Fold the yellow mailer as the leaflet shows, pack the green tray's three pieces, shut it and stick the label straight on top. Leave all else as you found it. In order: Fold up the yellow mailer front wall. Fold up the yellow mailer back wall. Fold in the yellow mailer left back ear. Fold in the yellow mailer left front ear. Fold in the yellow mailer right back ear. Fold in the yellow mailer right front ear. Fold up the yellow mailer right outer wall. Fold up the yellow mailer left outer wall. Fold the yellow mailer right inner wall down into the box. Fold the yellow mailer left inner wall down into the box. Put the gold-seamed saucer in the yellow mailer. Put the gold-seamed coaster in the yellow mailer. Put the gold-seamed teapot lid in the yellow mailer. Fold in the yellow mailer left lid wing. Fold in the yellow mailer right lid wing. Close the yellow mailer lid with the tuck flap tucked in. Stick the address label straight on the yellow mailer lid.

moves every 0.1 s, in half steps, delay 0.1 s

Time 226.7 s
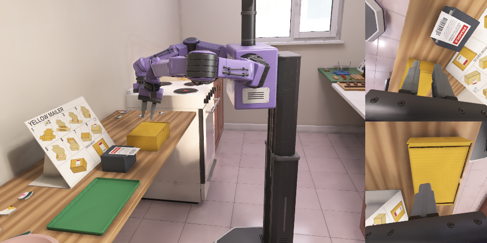C518 R439610657499598479600500496000e504539719 L453599581477596518403476500026e510536500

L502504504502502500500
L505512510504506500500e498494504
L509520522506510500500e498490504
L512530533510514501500e495482510
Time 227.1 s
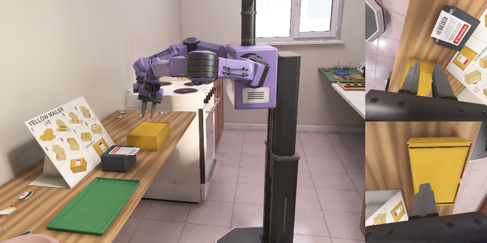C518 R439610657499598479600500496000e504539719 L454600582477595519403476501026e510536500

L516538541514516501500e493476516
L520546543516520503500e495472514
L522550541520522505500e497466516
L522554539522524507500e497462518
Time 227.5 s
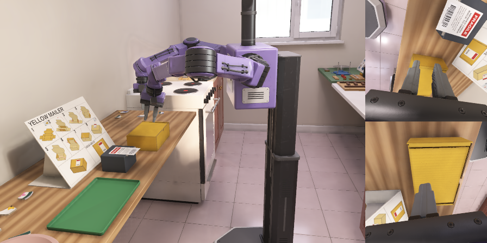C518 R439610657499598479600500496000e504539719 L456605587478594526403476507026e509533502

L520554533523524511500e499456520
L517552523525524515500e501452524
L514546509525522519500e505450524
L508540492527520523500e511442523
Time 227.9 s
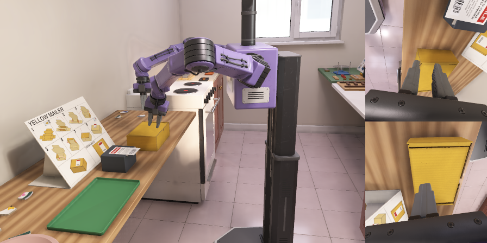C518 R439610657499598479600500496000e504539719 L459613593478589539406470516026e508527505

L501528476527516527500e513442525
L494516460524512531500e517440525
L485502443522508535500e521440525
L482490429520504539500e523442525
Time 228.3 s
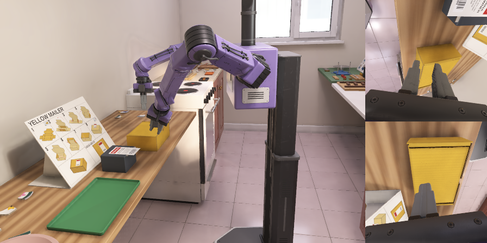C518 R439610657499598479600500496000e504539719 L459618590472580553412456520026e510519509

L476478417518500543500e527440523
L477466405514496545500e529444525
L477458395510494545500e529444525
L484452391504492544500e531448526
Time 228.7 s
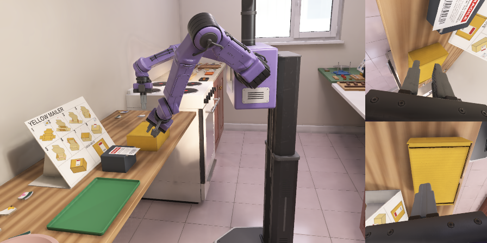C518 R439610657499598479600500496000e504539719 L457616579458567561424438516026e514510512

L487450393500490540500e531452524
L493452400498490538500e527460523
L496456412496490532500e525466519
L498462428497492526500e519474517
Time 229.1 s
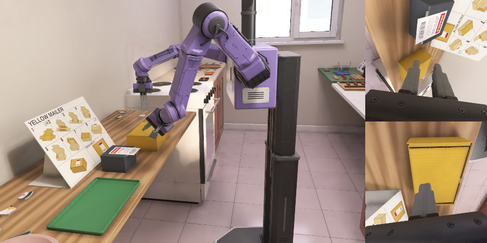C518 R439610657499598479600500496000e504539719 L454609563442555560438422512026e518503516

L499470448497494518500e513482511
L500482468497496512500e508488506
hold
hold
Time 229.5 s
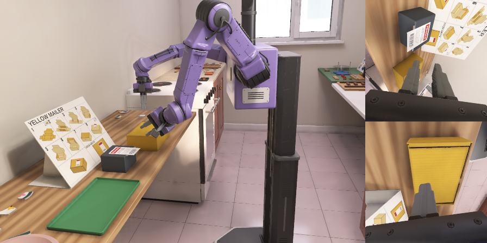C518 R439610657499598479600500496000e504539719 L454604554434549557447416511026e521499518

hold
hold
L493518512502500506500
L485540523503500512500
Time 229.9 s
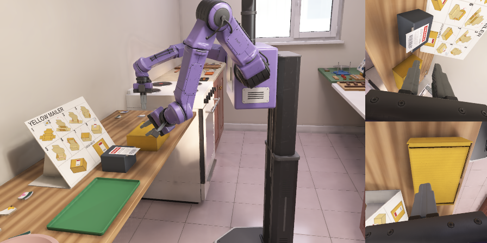C518 R439610657499598479600500496000e504539719 L454604553433548556448415512026e521499518

L474570537505500522500
L468592544507500528500
L463606550506500532500
L463610552508500534500
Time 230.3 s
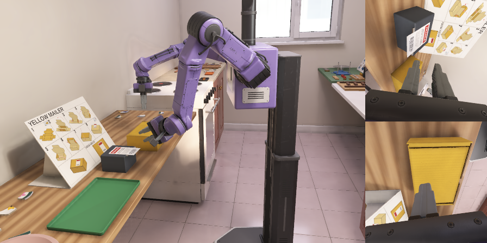C518 R439610657499598479600500496000e504539719 L451614559429540558458410510026e514510513

L458600548506498532500
L454586542505498526500
L448562533
L447540525502500508487
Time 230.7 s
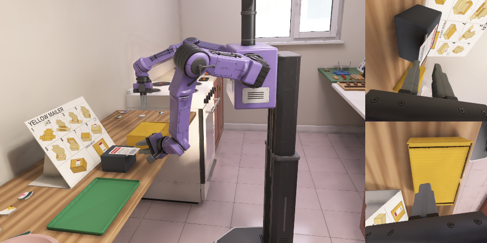C518 R439610657499598479600500496000e504539719 L444628566423526559472404506026e502533510

L459520516
L476506509500500502479
L490498503
L494498500
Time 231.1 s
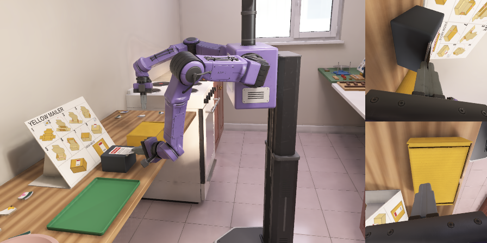C518 R440610657499598479600500496000e504539719 L439631568423523559476403506000e498540513

L494482502500500498500
L494458502
L498424500
L506402498
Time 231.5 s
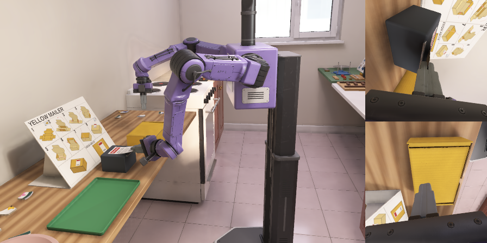C518 R439611657499598479600500496000e504539719 L437628568423523559475403506000e499538513

L514394497e549410480
L516402497e549418482
L512432499e537444488
Le522468493
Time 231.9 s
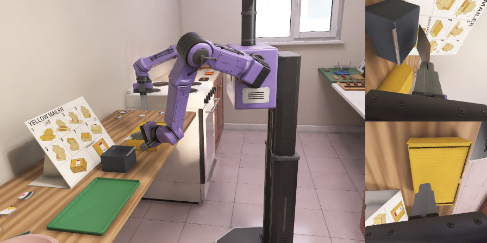C518 R440610657499598479600500496000e504539719 L439613568423524559475403506000e505525511

hold
hold
hold
hold
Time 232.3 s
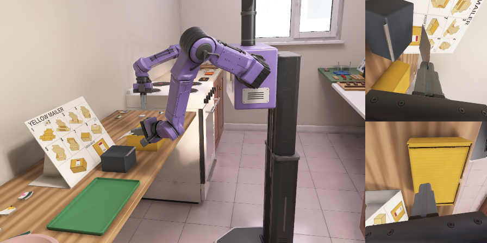C518 R439610657499598479600500496000e504539719 L440610568423524559475403506000e507521510

R502496498500502500500 L509496524
R502494498500504500500 L517492555
R502492496500506500500 L527488594
R502492496500506500500 L536486622
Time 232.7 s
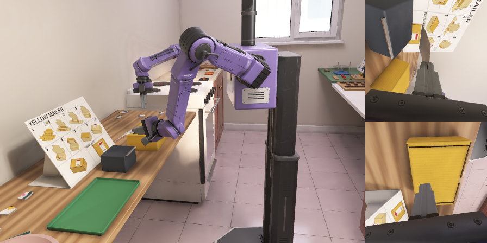C518 R439610656499598479600500495000e505539719 L441610572423523559475403505000e507521511

R504490496500508500500 L539488640
R504490494500508500500 L540492650
R504488494500508500500 L536496652500498500500e447512593
R504488494500508500500 L532502656e447522603
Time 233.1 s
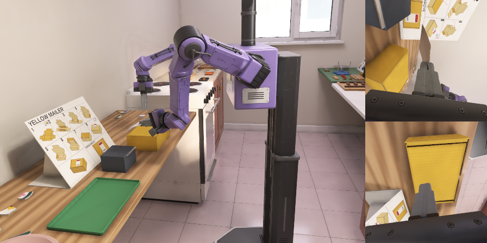C518 R440608656498598479600500491000e505538719 L446608592423523559475403505000e501520521

R504488494500510500500 L526506656e450526610
R504488494500510500500 L522510657e456530616
R504488494500510500500 L520510657e464534618
R504488494500508500500 L518512657e472538619
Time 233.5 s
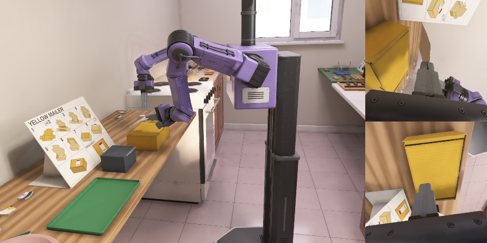C518 R441607655497598479599500486000e505536719 L450609615422523558475403505000e493524537

R504488494500508500500 L518514657e480540617
R504490494500508500500 L518520649e486546611
R502490494500508500500 L516534619
R502492494 L512548581
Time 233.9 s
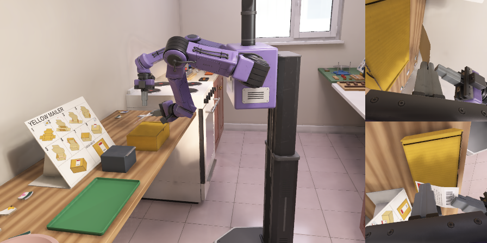C518 R441605654496598480598500482000e506535719 L453611638422523558475403505000e490530554

R502494496500504500500 L506544542
R502496496
R502498496500502500500
hold
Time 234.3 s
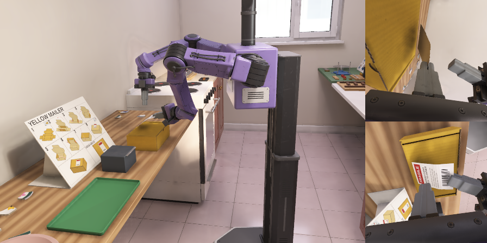C518 R441604654496598480598500479000e506534719 L454617646422523558475403505000e489537564

hold
hold
R496512498 L502514496
R494526496 L506528494
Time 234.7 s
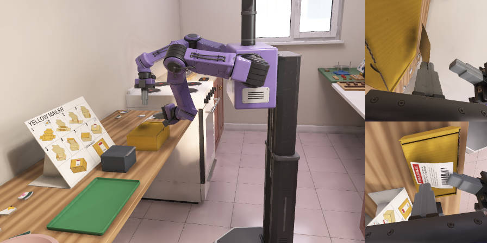C518 R442604653496598480598500479000e506534719 L454617646422523559475403505000e489537564

R488544491 L510538493
R487560487 L512540495
R483568485e477532479 L512538497
R483572483e477538479 L512538497
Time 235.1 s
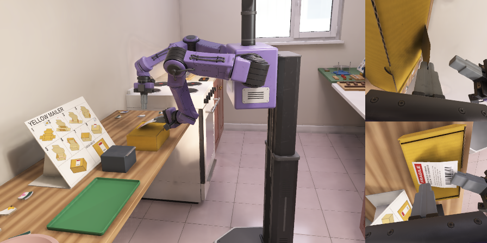C518 R440610652496598480598500479000e504536717 L455622645422523559475403505000e489540566

R485564485 L512536497
R489554487 L510532497e498530504
R492536492 L508524498
hold
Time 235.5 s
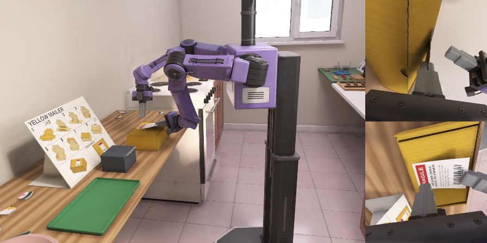C518 R438620650496598480598500479000e501541714 L457628645422523559475403505000e489544567

hold
hold
hold
R500516500
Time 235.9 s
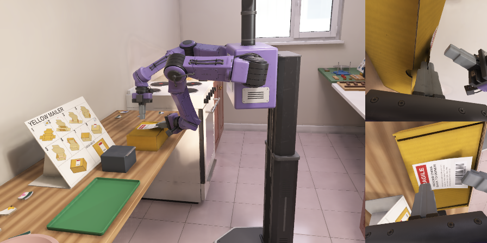C518 R437622650496598480598500479000e500542713 L457629645422523558475403505000e488546567

R500532500
R500550500
R500554500
R502548500
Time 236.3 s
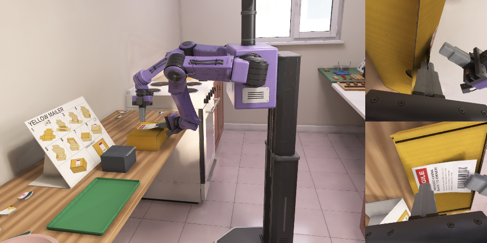C518 R437626650496598480598500479000e499544713 L457629645422523558475403505000e488546567

R502538500 L500500500500500500512
R502524500 L500498500
L504494498500500500512
R500508500 L522492495
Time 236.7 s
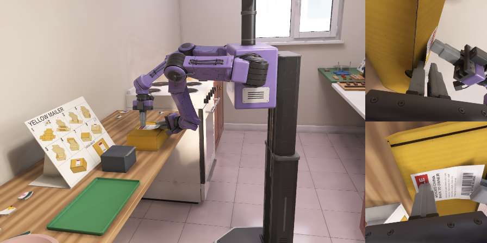C518 R437631650495598480598500479000e498546712 L457629645422523558475403505014e488546567

L543490486
L546484466
L539480444
L520478431e498464464
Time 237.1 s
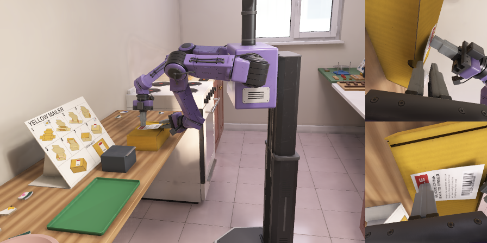C518 R437631650495598480598500479000e498546712 L463627642422523559475403505014e489544568

R502506500 L502480428500500500503e496464452
R512494497 L482482427
R526484493 L470482426500500500506
R547486490e515490523 L454480414
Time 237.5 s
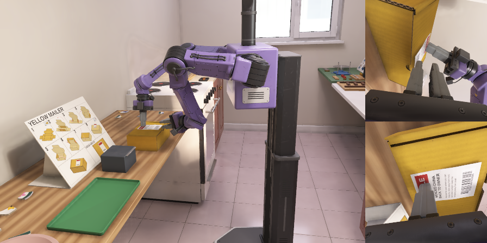C518 R438631650495598480598500479000e499546712 L463624631422523559475403505023e488539562

R559494487 L445476397500500500505
R553510491 L438476383e512454413
R536516492 L430474374500500500505e517452407
R530506494 L429476370e523456407
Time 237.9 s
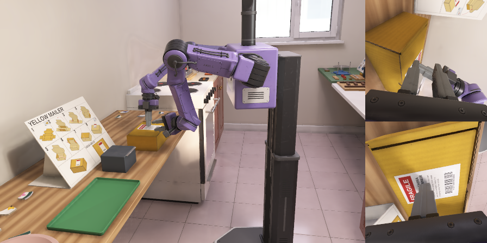C518 R446631648495598480598500479000e501545715 L455620617422523559475403506033e489532552

R534490492 L427474370500500500505e527458411
R551488489 L429476370e530462417
R559494489 L432474374500498500503
R549510490 L442478387
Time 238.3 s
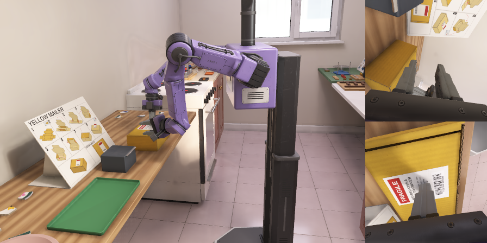C518 R451630647495598480598500479000e502544717 L444617597423523559475403505041e492526538

R530520494 L451480407
L465488438
L478492465500500500500
R502508500 L491498486
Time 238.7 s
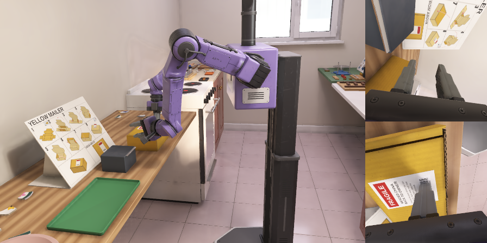C518 R456632646495598480598500479000e503543718 L436614584422523558475403505040e496522530

hold
hold
hold
R502488500
R502468502500500498511
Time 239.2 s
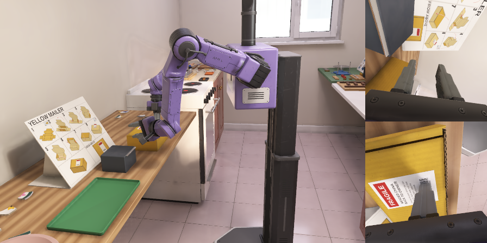C518 R456632646495598480598501479000e503543718 L436614583422523559475403505040e497522529

R501440514
R499414528500500500528
R499402550e546466544
R499398566500500500519e555472553
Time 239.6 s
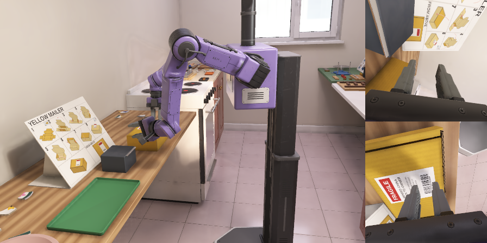C518 R456626647496598480598500479031e505540720 L436614583422523558475403505040e497522529

R498400576
R498404580500500498510
R498416570
R499430558
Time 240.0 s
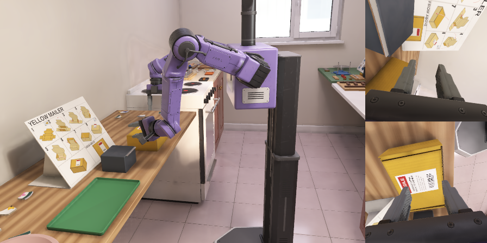C518 R456611657495598480598500479060e514536728 L436614583422523559475403505040e497522529

R500454538
hold
hold
hold
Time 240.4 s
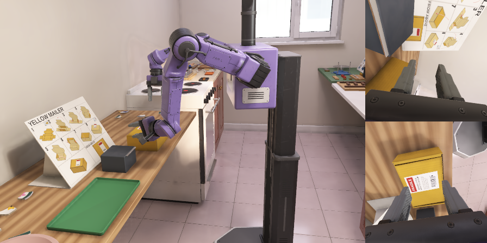C518 R456602665496598480598500479060e519534731 L436614583422523559475403505040e497522529

hold
hold
hold
hold
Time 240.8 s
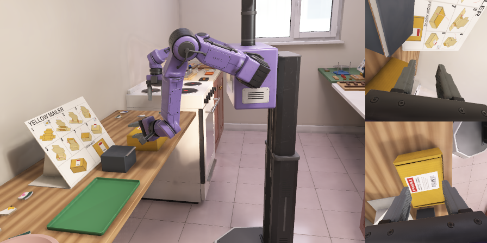C518 R455602665496598480598500479060e519533732 L436614583422523558475403505040e497522529

hold
hold
hold
hold
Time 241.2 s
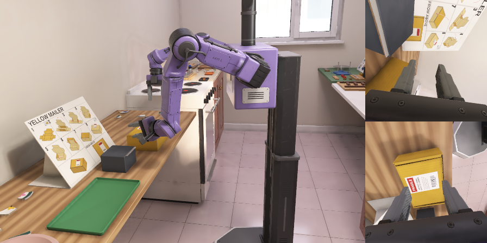C518 R455602665496598480598500479060e519533732 L436614583422523558475403505040e497522529

hold
hold
hold
hold
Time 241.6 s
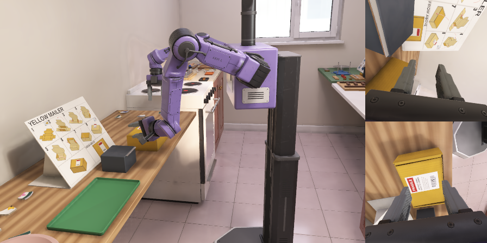C518 R455602665496598480598500479060e519533732 L436614583422523558475403505040e497522529

done
